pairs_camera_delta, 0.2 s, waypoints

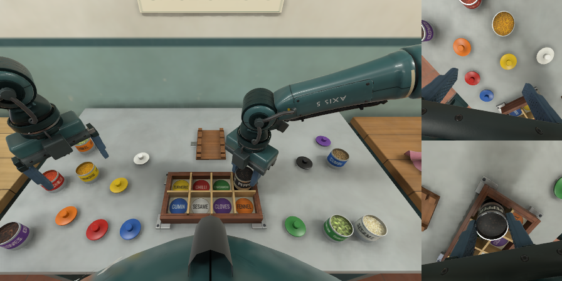R 89 88 500, 0 70 72, 71 50 -49, 49. L -301 60 431, 0 70 72, 71 -51 49, 110. Base. Head 0 46. Camera 501, 0 -70 -72

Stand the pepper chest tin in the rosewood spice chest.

R: position x=+0 y=+13 z=+14 rotation rx=+0.1 ry=-0.1 rz=+0.0 grip=-10 | L: position x=+0 y=+0 z=+0
